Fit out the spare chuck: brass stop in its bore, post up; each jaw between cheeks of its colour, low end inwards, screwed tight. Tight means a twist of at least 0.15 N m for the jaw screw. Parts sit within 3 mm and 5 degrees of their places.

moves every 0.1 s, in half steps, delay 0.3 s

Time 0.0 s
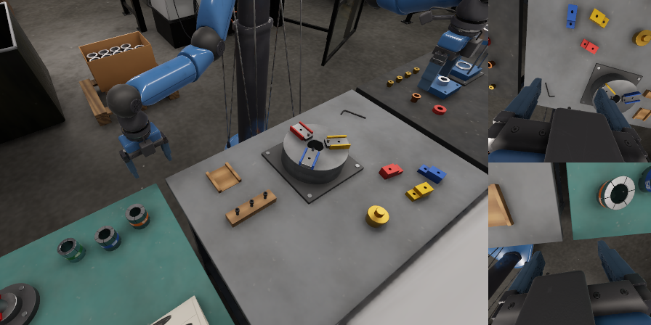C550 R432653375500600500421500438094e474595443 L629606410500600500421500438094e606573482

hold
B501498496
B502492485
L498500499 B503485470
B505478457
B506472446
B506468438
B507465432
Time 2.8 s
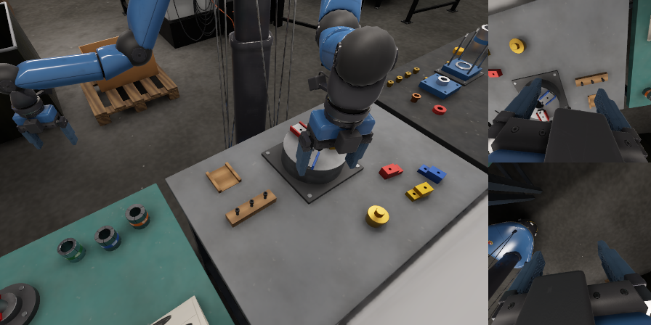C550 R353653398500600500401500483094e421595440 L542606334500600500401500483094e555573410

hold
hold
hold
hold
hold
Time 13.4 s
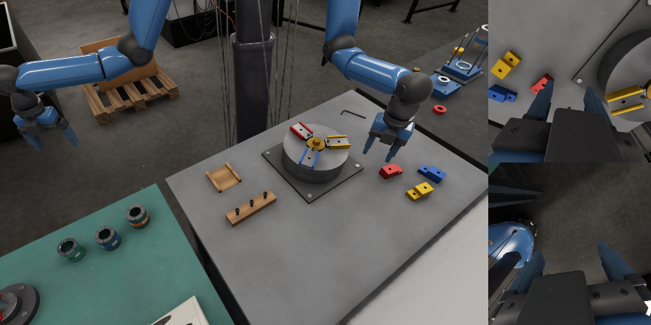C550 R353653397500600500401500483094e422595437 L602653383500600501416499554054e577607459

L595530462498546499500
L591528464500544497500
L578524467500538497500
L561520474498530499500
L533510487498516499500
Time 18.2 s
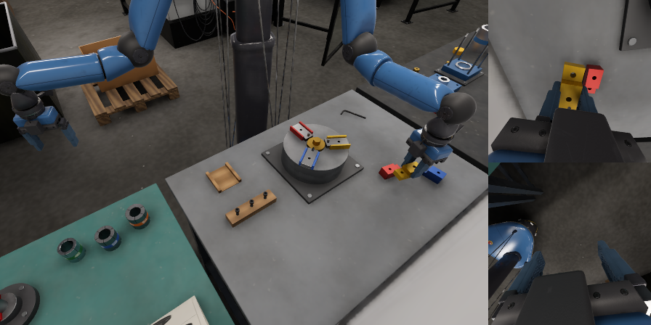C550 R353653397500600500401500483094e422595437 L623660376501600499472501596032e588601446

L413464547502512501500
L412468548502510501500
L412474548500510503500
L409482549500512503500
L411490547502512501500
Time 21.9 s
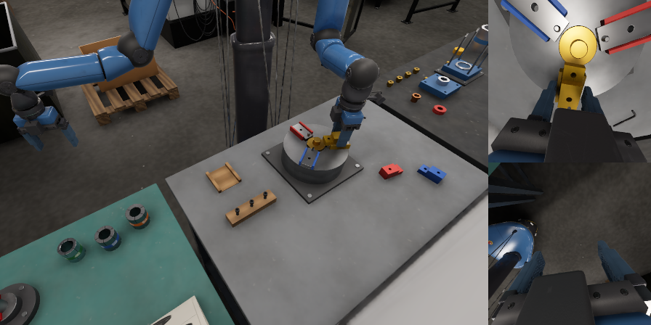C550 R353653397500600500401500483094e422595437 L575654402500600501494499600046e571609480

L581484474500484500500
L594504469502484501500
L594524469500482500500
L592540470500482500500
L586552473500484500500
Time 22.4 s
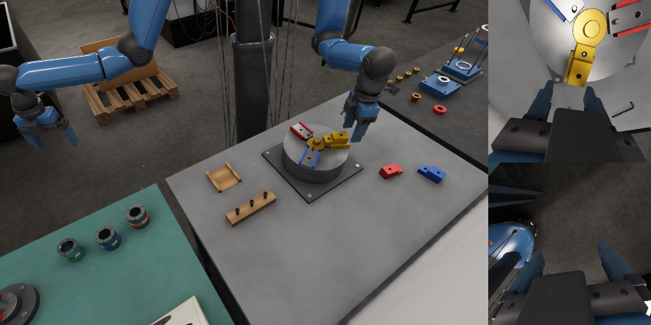C550 R353653397500600500401500483094e422595437 L585645399501600500487500599054e572609474

L582558475500484497500
L574560476500484497500
L563554478498486499500
L547538485498490499500
L523518493
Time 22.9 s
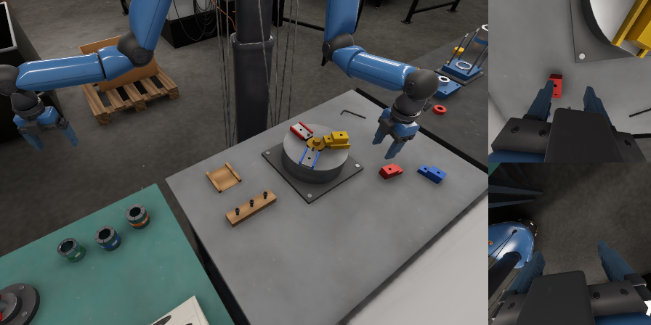C550 R353653397500600500401500483094e422595437 L610657390500600500471499596054e578608463

hold
hold
hold
hold
L500502500
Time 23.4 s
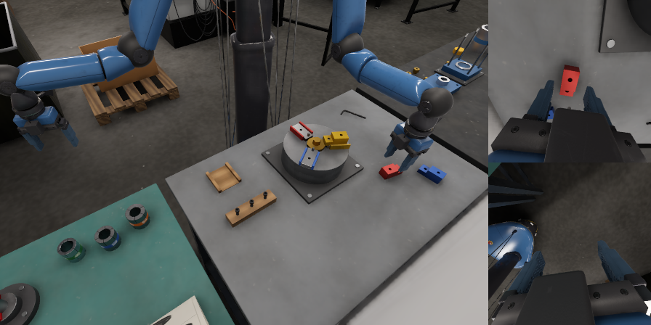C550 R353653397500600500401500483094e422595437 L620665387500600500464500593054e582606458

hold
L500502500
hold
hold
L500524500
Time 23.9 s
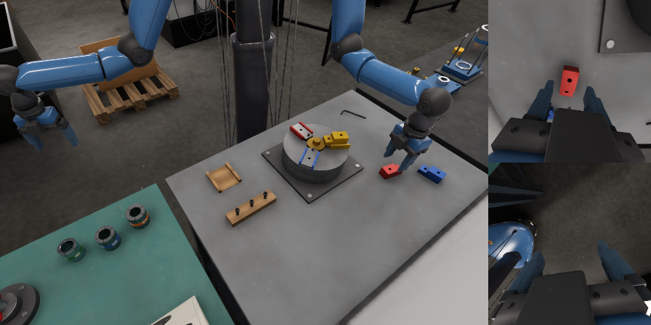C550 R353653397500600500401500483094e422595437 L620666387500600500464500593054e582606458

L500550500
L500554500
L501544498
L500526500
hold
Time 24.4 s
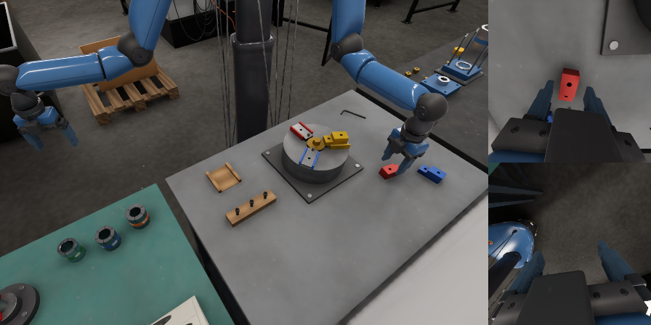C550 R353653397500600500401500483094e422595437 L620673387500600500464500593054e582606457

hold
L500498500500500500460
L500500500500500500460
L500500500500500500460
hold
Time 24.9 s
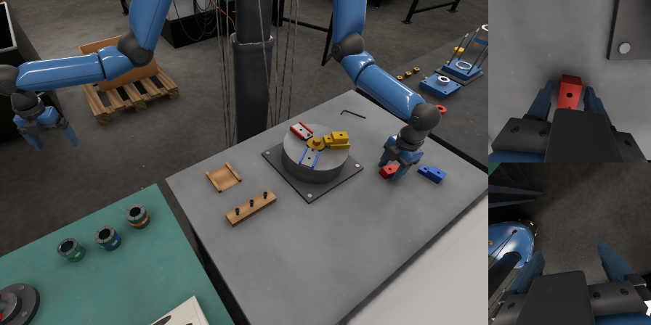C550 R353653397500600500401500483094e422595437 L620678387500600500464500593054e583606457

hold
L502500501500500500460
L502500501500500500468
hold
hold
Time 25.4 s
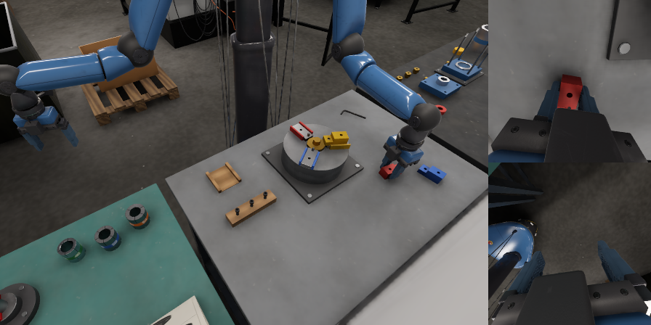C550 R353653397500600500401500483094e422595437 L620678387500600500464500593032e583606457

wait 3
L493466502500512500500
L485432506500526500500
L467416513500536500500
L449416521502540501500
L439418524502542501500
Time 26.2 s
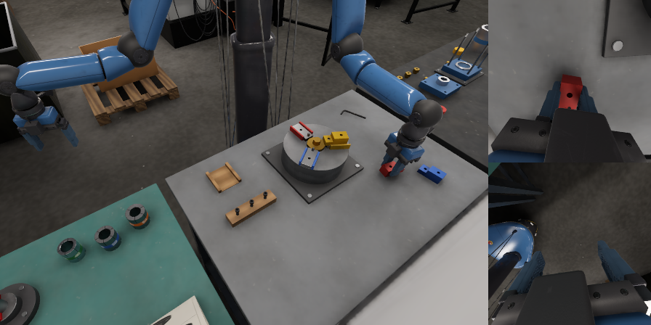C550 R353653397500600500401500483094e422595437 L619673387500600500470500595032e582606458

L432424526500544500500
L425434528500544500500
L420442532502544501500
L413456534499546502500
L408472535497546500500
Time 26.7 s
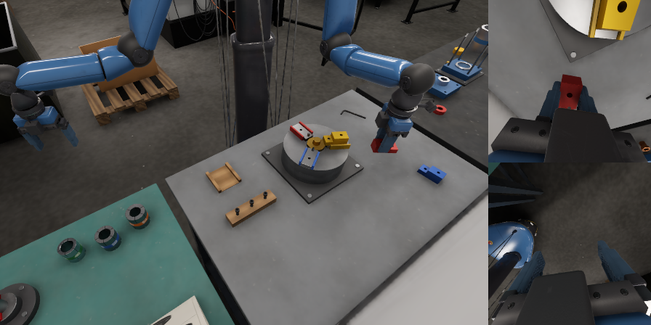C550 R353653397500600500401500483094e422595437 L601649394501600499513500599032e575609468

L405486538497544500500
L402494538499542502500
L402498538500542500500
L402502538502542501500
L402506538503542502500
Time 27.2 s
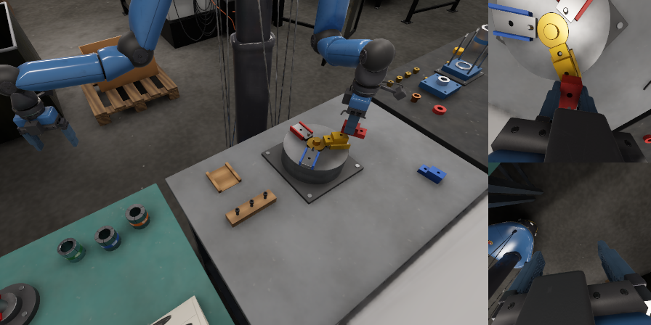C550 R353653397500600500401500483094e422595437 L576642404501600498553502585032e571609481

L406512536504542501500
L427526529504534501500
L450536522502522501500
L474524510500512503500
hold
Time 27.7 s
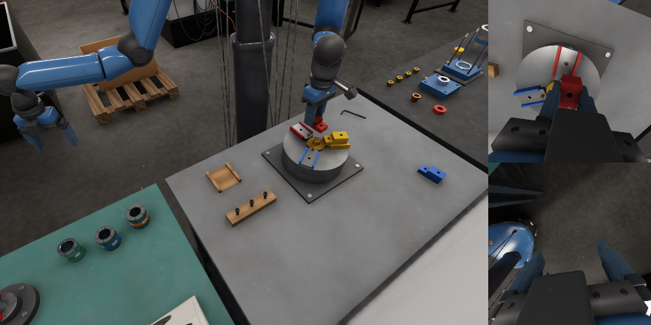C550 R353653397500600500401500483094e422595437 L553645414501600500579499561032e573609487

L500500500
hold
hold
L500504500498500499500
L499508502
L499510502498500499500
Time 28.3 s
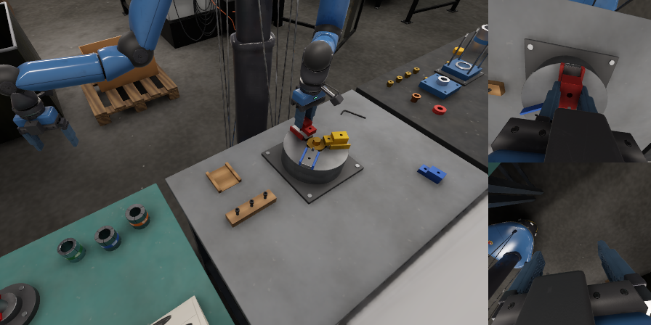C550 R353653397500600500401500483094e422595437 L548649416500600500583500555032e574609489

L500510500
L502508501
L500508500
L500510500
L500510500
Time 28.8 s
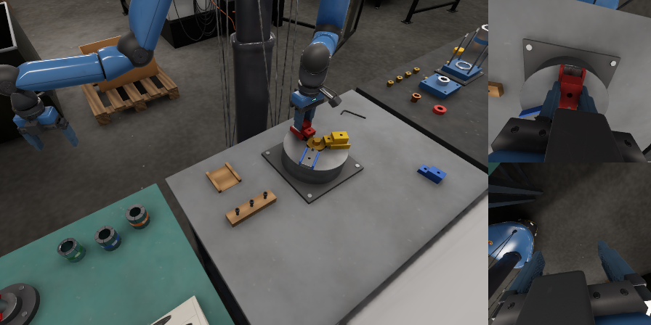C550 R353653397500600500401500483094e422595437 L548651416501600499583500555032e574609490

L500506500
hold
hold
L500498500
hold
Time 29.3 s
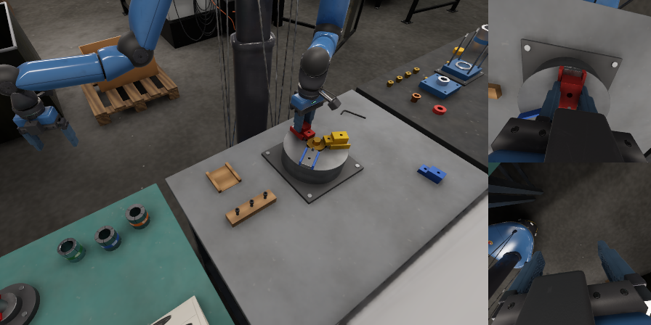C550 R353653397500600500401500483094e422595437 L548653416500600499583500555032e575609490

R500498500
hold
L500500500500500500514
hold
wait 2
L500498500500500500508
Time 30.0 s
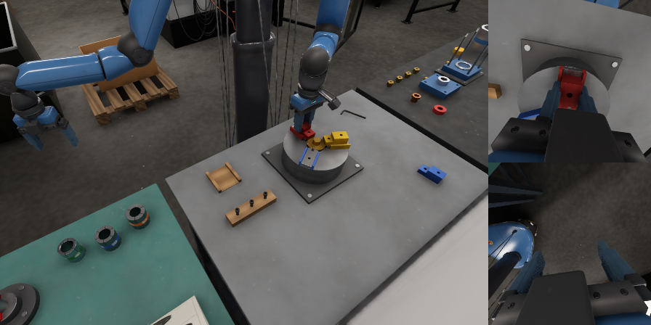C550 R353653397500600500401500483094e422595437 L548653416501600499583500555040e574609490

L500478500500498500500
L504456498500492500500
L529460492500468500500
L561476484500440500500
L581490477500426500500
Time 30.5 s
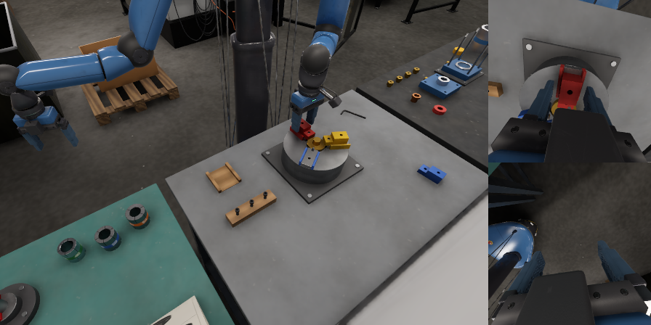C550 R353653397500600500401500483094e422595437 L548648415501600499582500557054e574609489

L591496474500422500500
L596498473500420500500
L598500472500420500500
L596502470498420499500
L595502472500420497500
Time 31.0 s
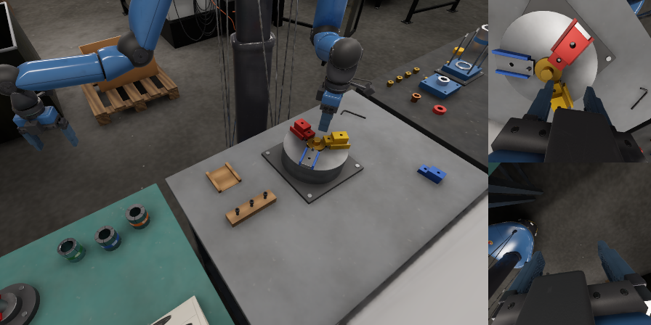C550 R353653397500600500401500483094e422595437 L567645410500600500535500594054e571609487

L595504472501422498500
L596510473500422500500
L595518472498420499500
L594522474500420497500
L594526474501420498500
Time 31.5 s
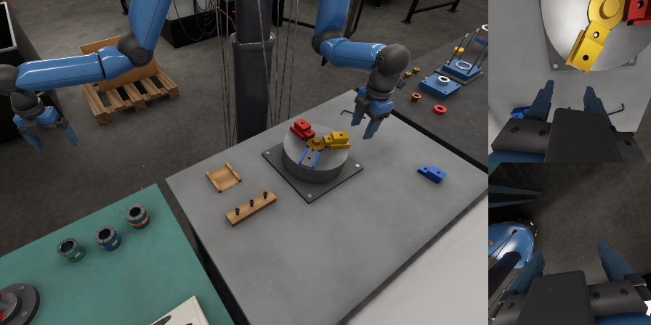C550 R353653397500600500401500483094e422595437 L594646402500600500461500592054e571609477

L592530472500420500500
L590530471498422499500
L592530472498422499500
L592530472500420500500
L591532474500420500500
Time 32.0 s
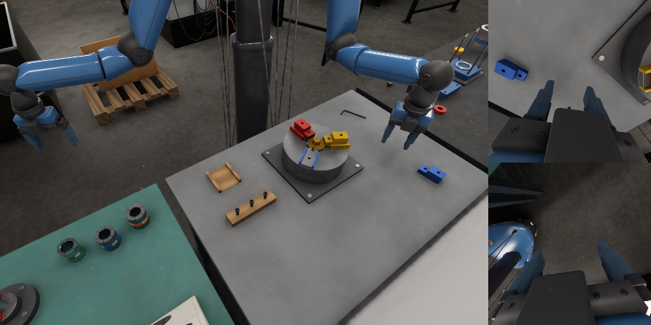C550 R353653397500600500401500483094e422595437 L619653394500600500408500539054e579608464

L591532474500420497500
L591530474500422497500
L580526475498432499500
L564520479498444499500
L537512488500466500500
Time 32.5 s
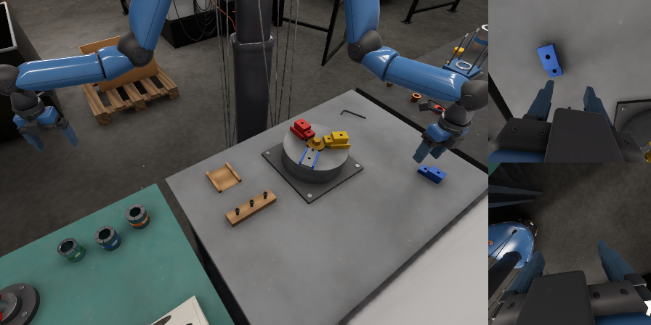C550 R353653397500600500401500483094e422595437 L645662387500600500406500465054e593602451

L512502497500488500500
hold
hold
L498528499
L500554497
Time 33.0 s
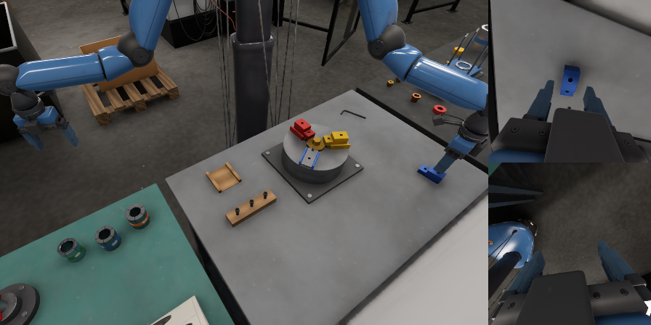C550 R353653397500600500401500483094e422595437 L656665384500600500424500435054e604595442

L501556498
L501544498
L500524500
hold
hold
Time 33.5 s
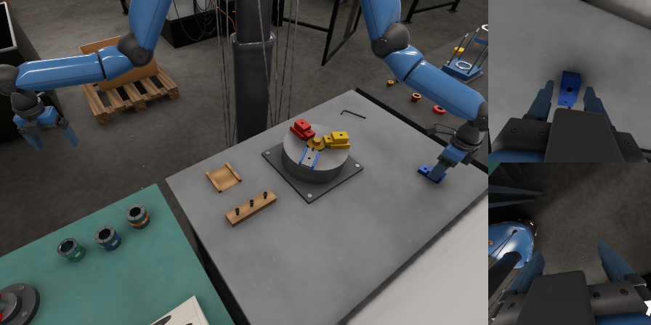C550 R353653397500600500401500483094e422595437 L656677383500600500424500435054e606592440

L499500502498500499460
L500500500498500499460
L502500501500500500460
hold
L500500500500500500460
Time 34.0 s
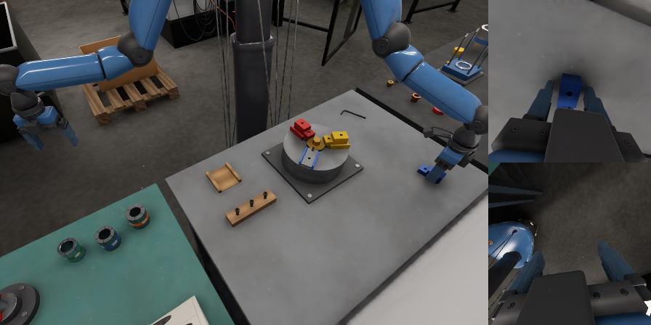C550 R353653397500600500401500483094e422595437 L656678383500600500424500435054e606593440

L500498500500500500465
hold
hold
hold
hold
hold
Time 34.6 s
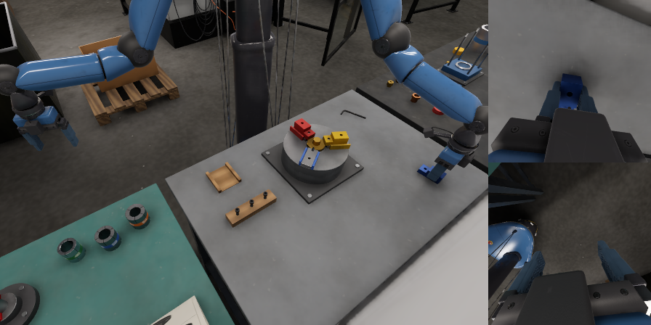C550 R353653397500600500401500483094e422595437 L656678383500600500424500435032e606593440

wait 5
L490468500500510500500
L477436500500520500500
L448432503500526500500
L422442503502530501500
L408452502502530501500
L403460501502530501500
L402464503502530501500
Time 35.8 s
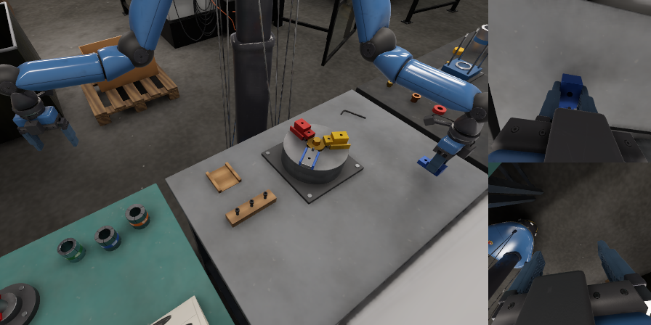C550 R353653397500600500401500483094e422595437 L646664384501600500413500450032e596599447

L402464503500530500500
L402462503500530500500
L400462502502530501500
L400462502502530501500
L402464503500530503500
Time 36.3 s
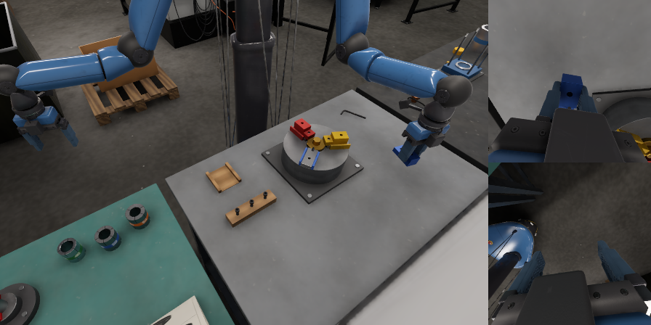C550 R353653397500600500401500483094e422595437 L622654384501600499403501474032e585605454

L400468502500528503500
L399474500502528501500
L398480502502530501500
L396486503502530501500
L395494502500530500500
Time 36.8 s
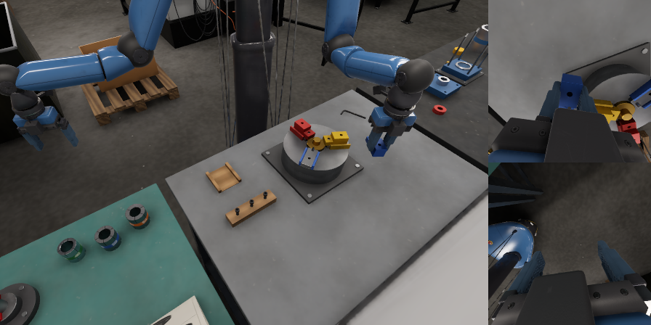C550 R353653397500600500401500483094e422595437 L592644384501600500400501504032e575607460

L395500502500530500500
L396506503500530503500
L400514502500528503500
L419526501500524500500
L443534502500518500500
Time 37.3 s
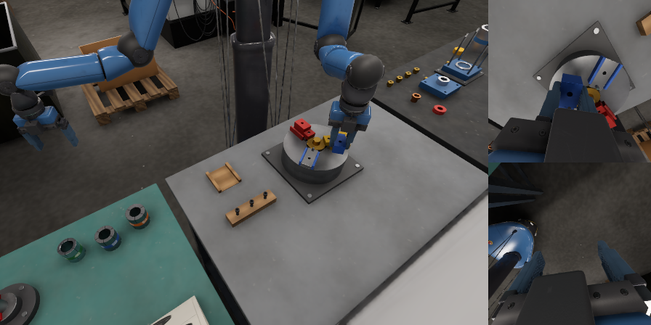C550 R353653397500600500401500483094e422595437 L566643385501600500405501530032e570608462

L472524501
hold
hold
hold
L499500502
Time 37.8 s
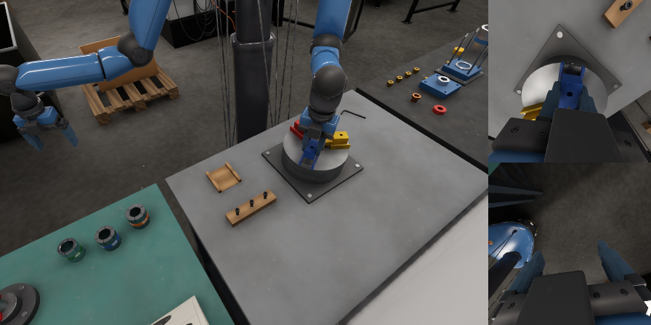C550 R353653397500600500401500483094e422595437 L550649385501600500411501545032e567608462

L499504502
L500508500
L500508500
L502508501
L502510501
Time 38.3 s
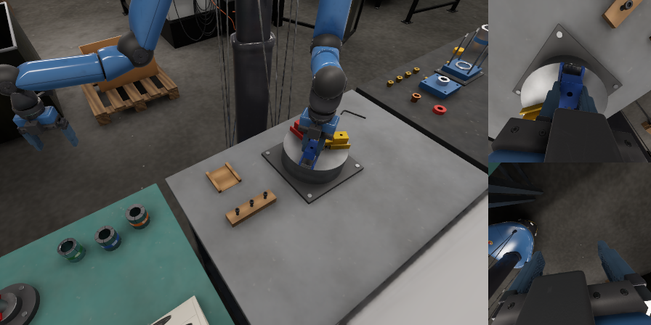C550 R353653397500600500401500483094e422595437 L550650386501600500411501545032e567608462

L500510500
L500508500
L500508500
L500506500
hold
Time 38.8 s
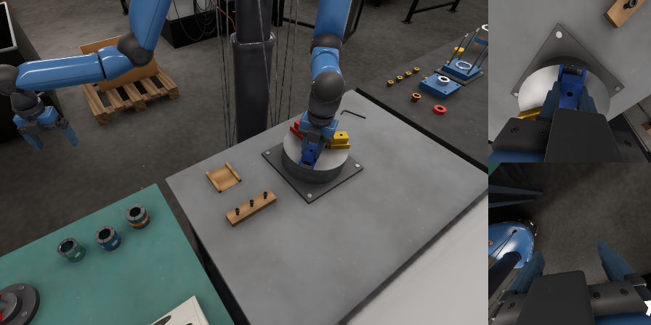C550 R353653397500600500401500483094e422595437 L550653385501600500411501545032e567608463

hold
L500498500
hold
hold
hold
L500500500500500500514
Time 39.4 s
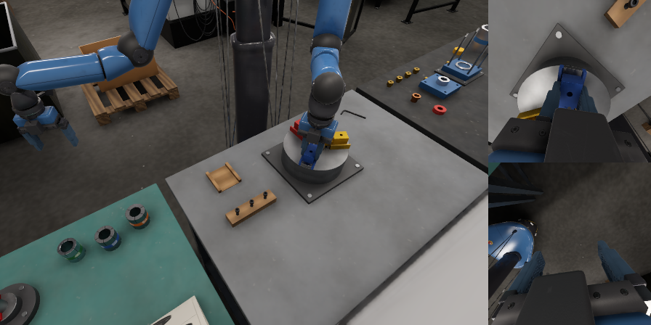C550 R353653397500600500401500483094e422595437 L550653385500600500411501545032e567608463

hold
hold
hold
L500492500
L502470501
L513456510
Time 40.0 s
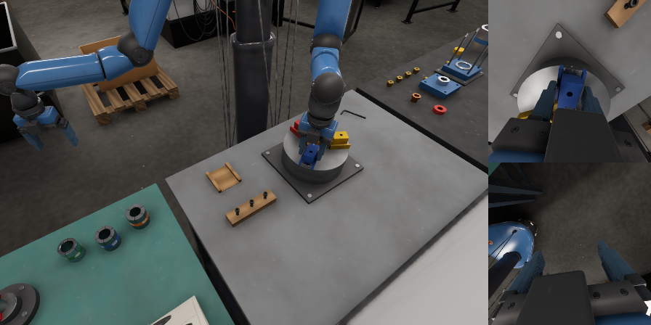C550 R353653397500600500401500483094e422595437 L550653385500600500411501545046e567608463

L541466529
L566482546
L578492555
L582496558
L583500559
